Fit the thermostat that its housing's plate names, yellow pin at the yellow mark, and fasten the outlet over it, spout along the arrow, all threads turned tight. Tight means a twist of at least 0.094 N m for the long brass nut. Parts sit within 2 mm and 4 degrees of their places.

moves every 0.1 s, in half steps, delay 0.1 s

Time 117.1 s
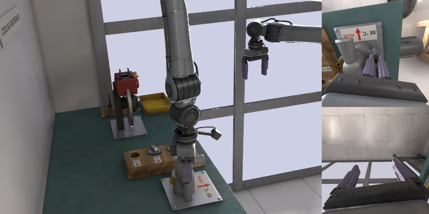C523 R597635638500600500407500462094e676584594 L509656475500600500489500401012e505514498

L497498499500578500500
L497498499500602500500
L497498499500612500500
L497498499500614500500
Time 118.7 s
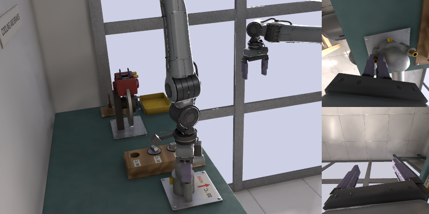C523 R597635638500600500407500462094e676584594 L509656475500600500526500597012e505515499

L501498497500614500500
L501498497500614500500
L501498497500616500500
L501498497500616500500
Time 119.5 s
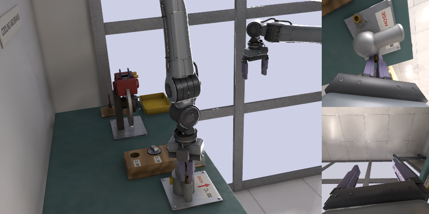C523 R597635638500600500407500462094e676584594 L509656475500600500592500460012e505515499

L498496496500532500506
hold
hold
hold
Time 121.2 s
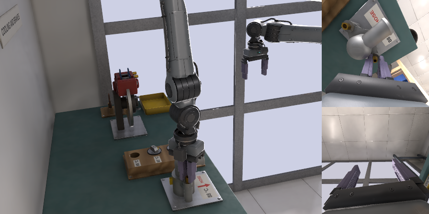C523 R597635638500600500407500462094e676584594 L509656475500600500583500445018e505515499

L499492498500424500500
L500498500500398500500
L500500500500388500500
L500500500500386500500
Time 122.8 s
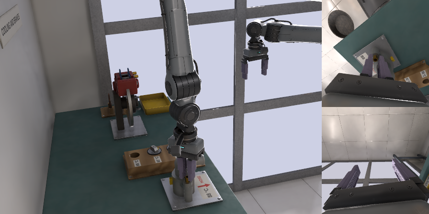C523 R597635638500600500407500462094e676584594 L509655475500600500410500543018e505513499

L502500499500384500500
L500500500500384500500
L500500500500386500500
L500500500500386500500
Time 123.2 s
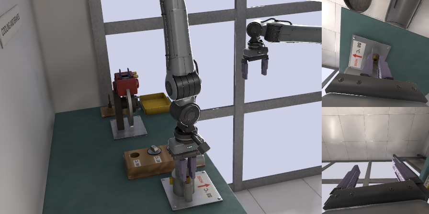C523 R597635638500600500407500462094e676584594 L509655475500600500410499457018e505513499

L500500500500386500500
L500500500500390500500
L500506500500412500500
L500510500500438500482
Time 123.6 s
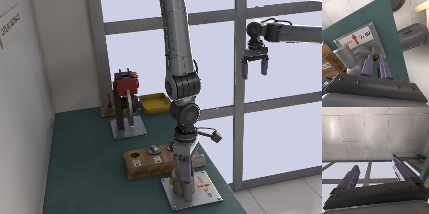C523 R597635638500600500407500462094e676584594 L509655475500600499471499404018e505513499

L500508500500468500500
hold
L498500501
hold
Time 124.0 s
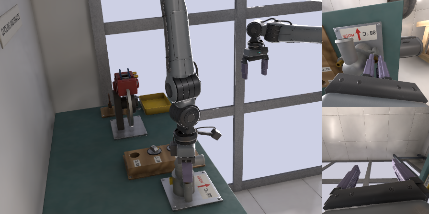C523 R597635638500600500407500462094e676584594 L509656475500600500491500400012e506514498

L497500499500500500500
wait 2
L499500498500522500500
L499500498500548500500
L497500499500578500500
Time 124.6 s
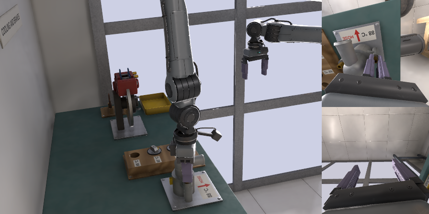C523 R597635638500600500407500462094e676584594 L509656475500600500480500402012e506514498

L497500499500602500500
L498500501500612500500
L498500501500614500500
L498500501500614500500
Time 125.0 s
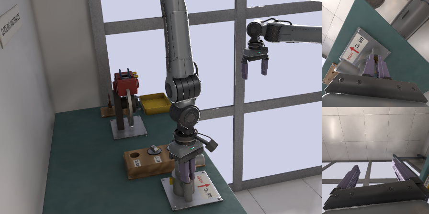C523 R597635638500600500407500462094e676584594 L509656475500600500417500444012e505515498

L500500500500614500500
L501500502500614500500
L501500502500614500500
L501500502500614500500
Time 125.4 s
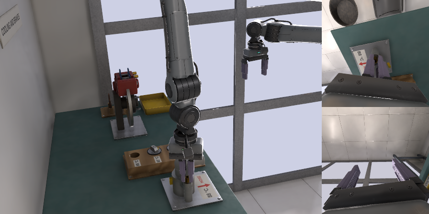C523 R597635638500600500407500462094e676584594 L509656475500600500404500528012e505515498

L501500502500614500500
L503500501500614500500
L503500501500614500500
L503500501500614500500
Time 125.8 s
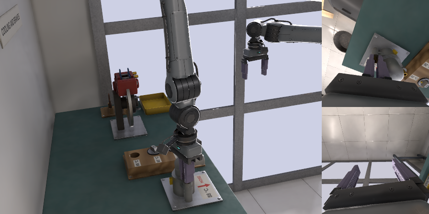C523 R597635638500600500407500462094e676584594 L508657475499600500460500592012e505515498

L503500501500614500500
L504500498500614500500
L504500498500614500500
L504500498499614498500
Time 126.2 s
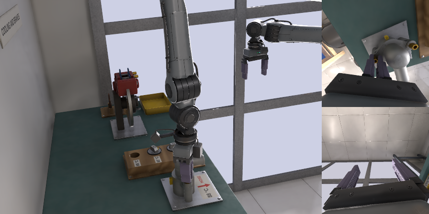C523 R597635638500600500407500462094e676584594 L508657475500600501545500590012e505515499

L504500498499614498500
L503500497500614500500
L503500497500610500500
L501500497500588500500
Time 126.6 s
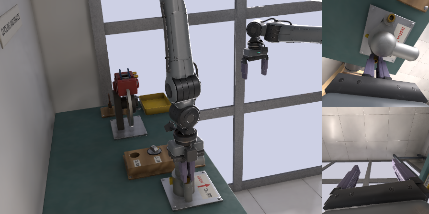C523 R597635638500600500407500462094e676584594 L509657476500600501597500524012e505515499

L501500497497560499500
L501500497497534499500
hold
hold
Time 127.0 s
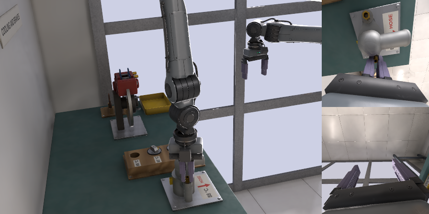C523 R597635638500600500407500462094e676584594 L509657475500600500599500486013e505515499

L501500497500502500510
L501500497500502500506
hold
hold
L499498503
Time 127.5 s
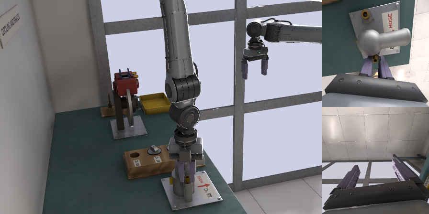C523 R597635638500600500407500462094e676584594 L509657475500600500599500485023e505515499

L499492503
L498486501
L499474498
L503460501500500500506
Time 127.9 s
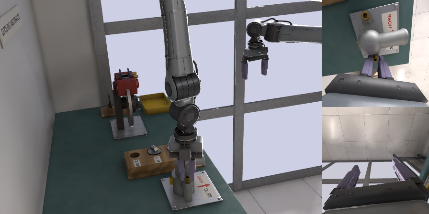C523 R597635638500600500407500462094e676584594 L509655475500600500599500485019e505514499

L505452506
L511450510502500499518
L519452518
L528456523500500500531
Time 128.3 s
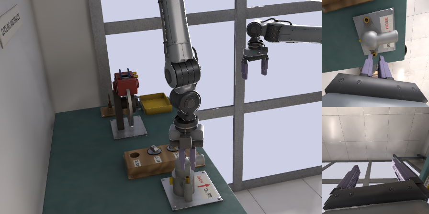C523 R597635638500600500407500462094e676584594 L510645476500600500599500485024e502505503

L536464530
L538470531500500500515
L533476529
L527480525500500500504
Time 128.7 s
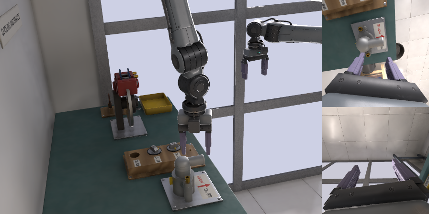C523 R597635638500600500407500462094e676584594 L517636482500600500599500485066e501498508

L519486518
L513492509
L506496504
hold
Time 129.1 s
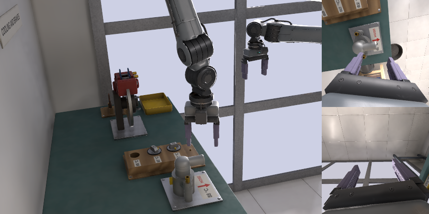C523 R597635638500600500407500462094e676584594 L522633486500600500599500485070e500495509

hold
hold
hold
hold
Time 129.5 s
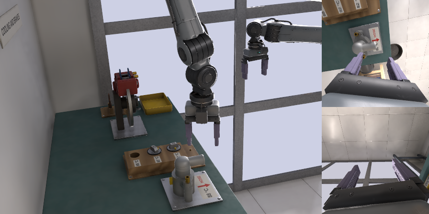C523 R597635638500600500407500462094e676584594 L522633486500600500599500485070e500495510

hold
hold
hold
hold
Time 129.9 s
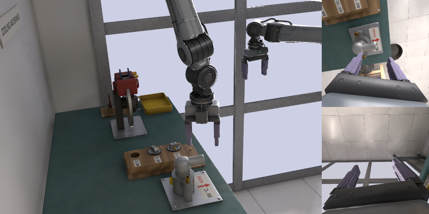C523 R597635638500600500407500462094e676584594 L522633486500600500599500485070e500495510

done
